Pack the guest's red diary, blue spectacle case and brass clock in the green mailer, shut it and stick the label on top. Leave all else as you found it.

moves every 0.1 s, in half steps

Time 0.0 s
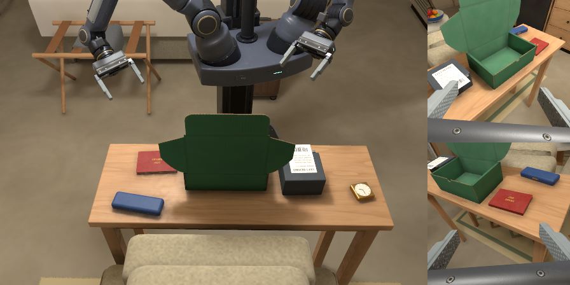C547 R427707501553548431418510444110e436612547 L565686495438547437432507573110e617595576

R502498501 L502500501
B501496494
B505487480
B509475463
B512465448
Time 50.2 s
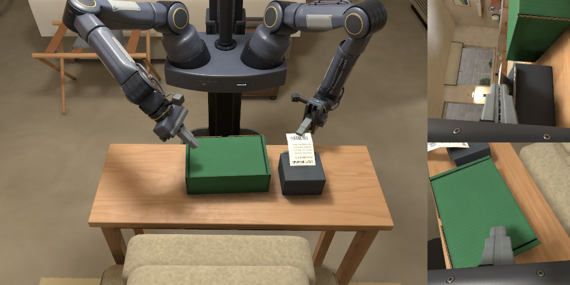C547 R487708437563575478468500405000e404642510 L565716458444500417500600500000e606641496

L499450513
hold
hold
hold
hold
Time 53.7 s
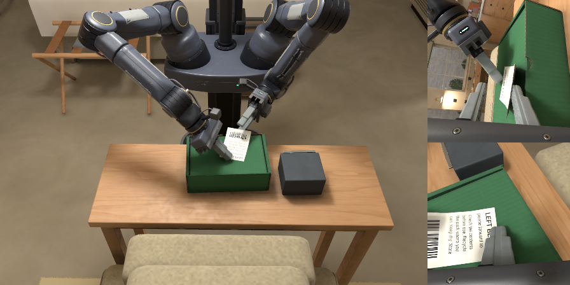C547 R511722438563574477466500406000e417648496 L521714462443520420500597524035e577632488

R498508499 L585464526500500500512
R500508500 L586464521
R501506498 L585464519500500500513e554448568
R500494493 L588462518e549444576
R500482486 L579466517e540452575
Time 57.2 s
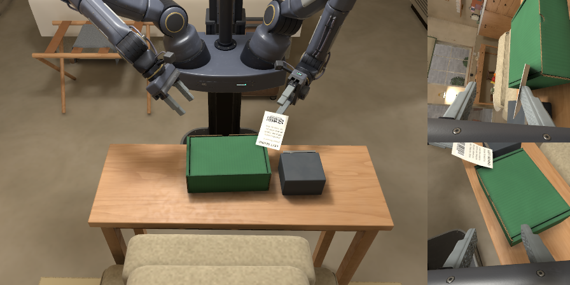C547 R480698469563574477466499406060e392633538 L549703469443520420500597524060e597614512

hold
hold
R507508471500500500485 L498512503
R514518440500500500470 L498526503500500500460
R518524426 L497530501500500500460
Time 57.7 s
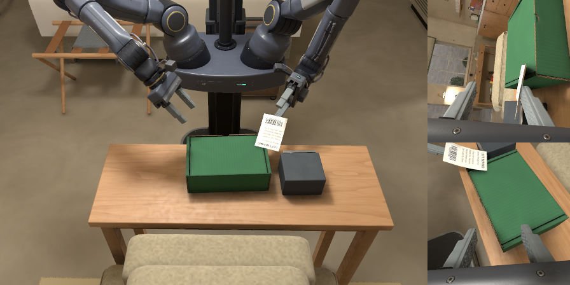C547 R482701461563574477466500406055e393636531 L549706469443520420500597524060e598618508

R519522429500500500460 L498526503500500500460
R518520431500500500467 L498518506
R516520430499500502467 L501510506
R517520428 L500504504500500500460
R517520435 L501500503500500500463
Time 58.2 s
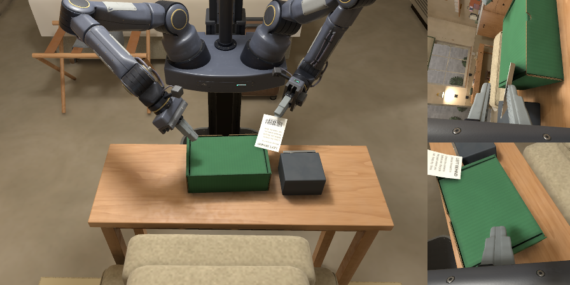C547 R486707441563575478467500406000e399646514 L548710469443520420500597524020e599623503

R511512460
hold
R499498502
hold
hold
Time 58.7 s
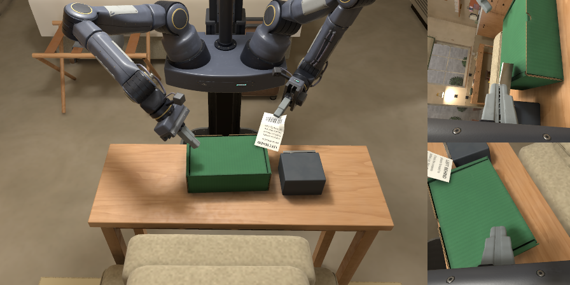C547 R487708437563575477467500406000e401648509 L548710470443520420500597524000e599623504

hold
hold
hold
L459498483498488499500
L419500467499478494500e423522442
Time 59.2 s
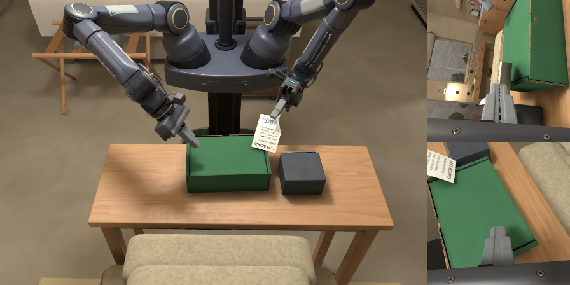C547 R487708437562575477467499406000e401648509 L542710467448520417499597524000e597624501

L401502466500474493500
R506502502 L402500468500472493500
R540512504 L403500469500472493500
R574522507 L408504470500474493500
R593528507 L421520476500480496500
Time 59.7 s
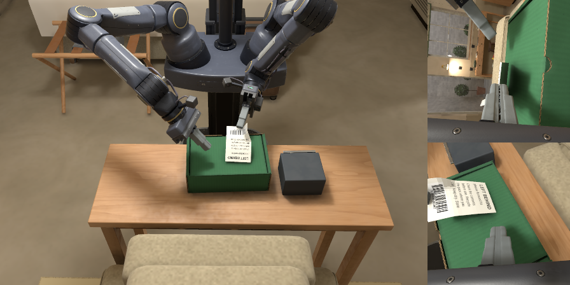C547 R498711438563575478467500406000e405648505 L517711457471522407500597524000e568630488

R588530506e558492454 L441538484501488498500e425544473
R573538508 L464542489
R548540507 L482536495500498500500
R524534503 L493522500
R508522503
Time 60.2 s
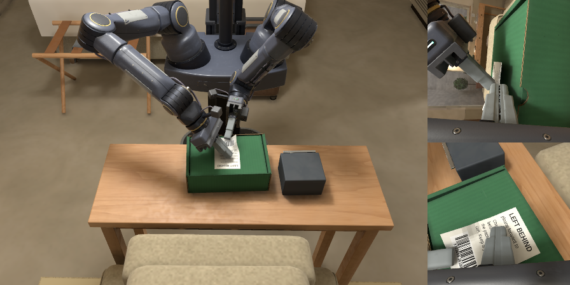C547 R511721439563575478467500406000e416649496 L509720455475523406500597524000e556641483

R502508501 L502498501
hold
hold
hold
hold
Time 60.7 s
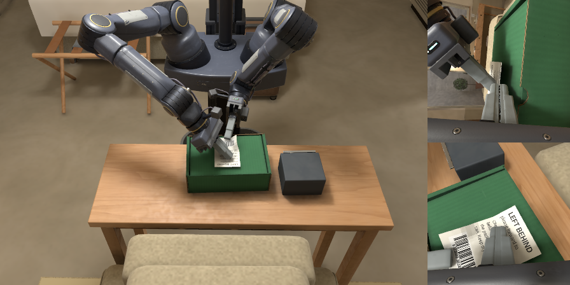C547 R511721438563574477466499406000e416650496 L509720455475523406500597524000e556640483

hold
hold
hold
R498506503 L502492501500500500516
L502488501
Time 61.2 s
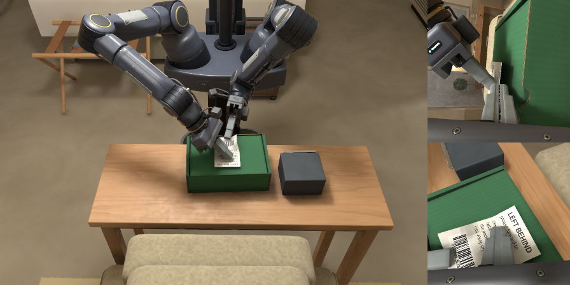C547 R511721438563574477466499406000e416650496 L510719455474524406500597525001e556640483

R500510504
R501508503
hold
hold
L502498501
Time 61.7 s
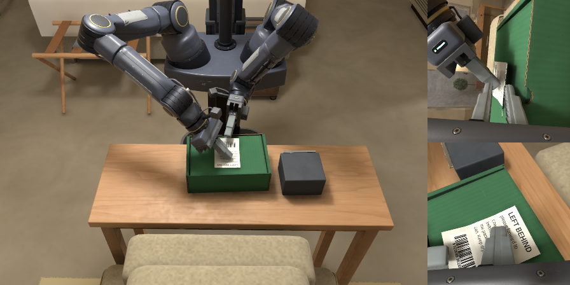C547 R511722438563574477466499406000e416650496 L510719455475523406500597524016e557639483

hold
L506496516
L514490545
L533478556500504500513
L558468546498512499500
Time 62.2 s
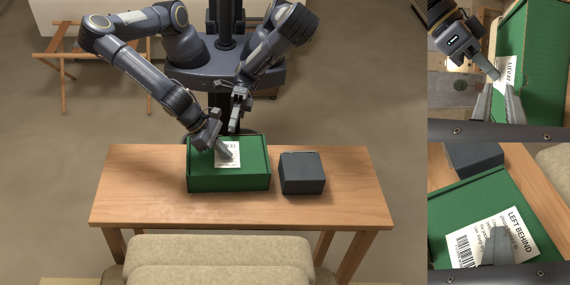C547 R511722438563574477466499406000e416650496 L514715463472524407501597525017e557638484

R500502500 L577460528497520501528
R502488494 L588456518499524502500
R502484482 L590456512500524500521
R502490471 L590456512500524500500
R499506471 L572466513500520500500
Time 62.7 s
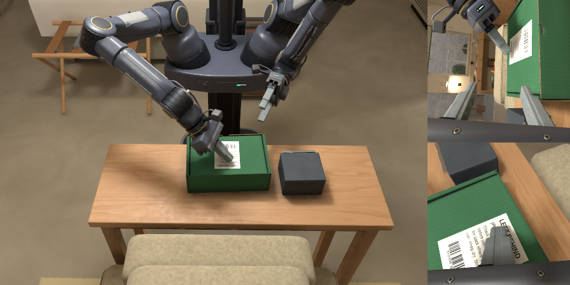C547 R512720434563575477467500406000e417651495 L538704467453523415505597523059e585619500

R498516485 L532484509
R499514494 L503496502
R498508499 Le492500495
R497500508
R498486522
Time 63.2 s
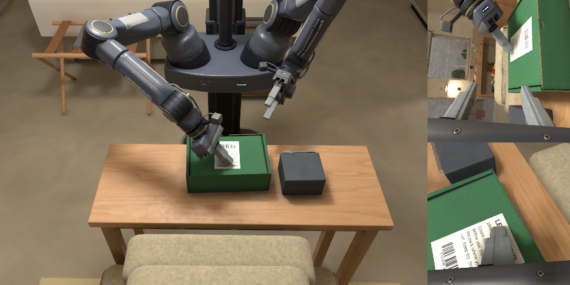C547 R511721433563574477467500406000e417654494 L540703468451523416506597524059e589615506

R498478548
R499484580 L500496504
R500498585
R500508567
R500516538
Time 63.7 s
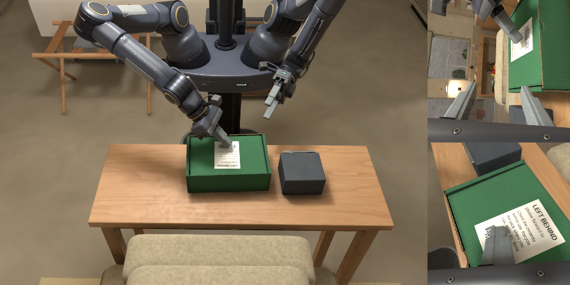C547 R511720450563575477466499406000e414643500 L540703468451523416506597523059e589615506

R500520519
R499518509
hold
R500496504
R500474504
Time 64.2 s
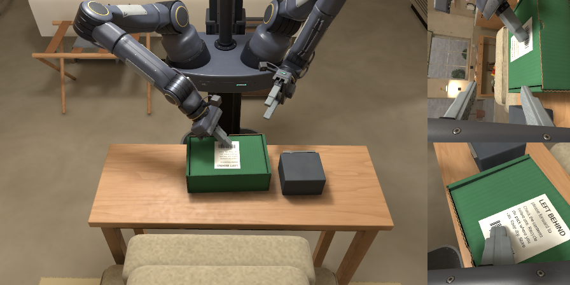C547 R511721452563575477467499406000e414643500 L540703468451523416506597523059e589615506

R485452512500500500514e486472526
R458446525
R439448537500500500529
R429452545
R428456546500500500531
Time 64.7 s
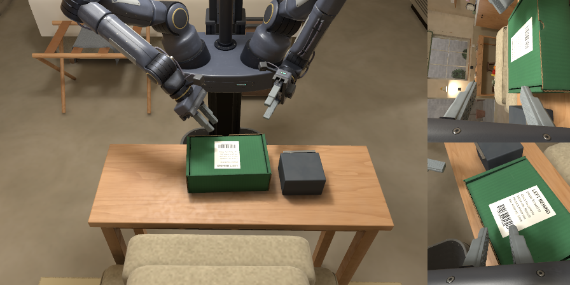C547 R497708460562575477466499406034e404636514 L540703468451523416506597523059e589615506

R428456546
R426456545500500500518
R426456545
R444466536
R474484519
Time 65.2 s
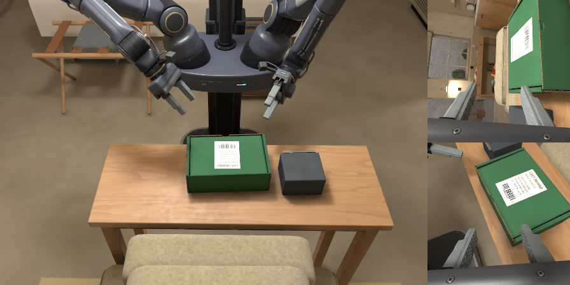C547 R480698470562575476466499406060e392633538 L540703468451523416506597523059e589615506

R495496504
hold
hold
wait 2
L501500503
hold
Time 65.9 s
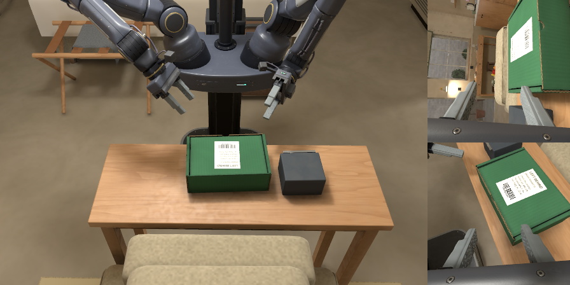C547 R480698470562575477466499406060e391633539 L540703468451523416506597523059e589615506

hold
hold
hold
hold
hold
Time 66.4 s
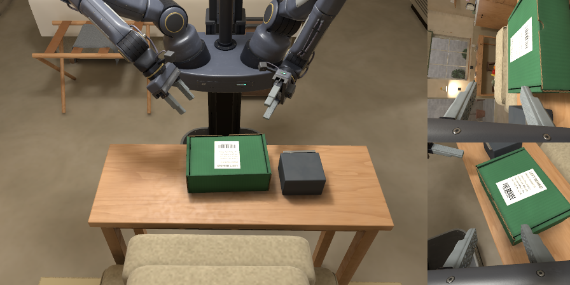C547 R480698470562575477466499406060e391633539 L540703468451523416506597523059e589615506

hold
hold
hold
hold
hold
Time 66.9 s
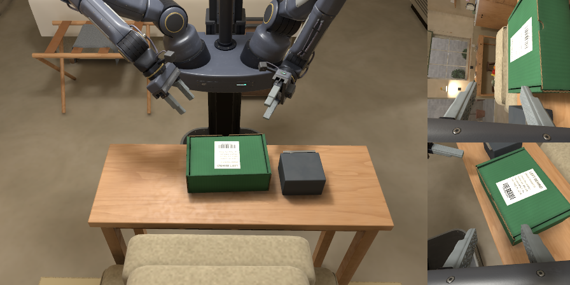C547 R480698470562575477466499406060e391633539 L540703468451523416506597523059e589615506

done
